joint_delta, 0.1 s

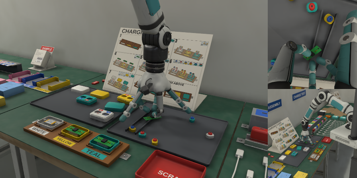R joints -12 58 91 0 32 -58, 612 115 26, -1 0 -100, 35 94 0, 22, tips 0 -19 133, 112 -36 130, 11 15 133, -11 15 133, -113 -37 129. Torso joints 781. Base. Camera 136 -395 370, 57 74 -35, 79 -61 2

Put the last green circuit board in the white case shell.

R500511495500493500500t500500500i501500499m499500500r500500500l500500500 B500500500
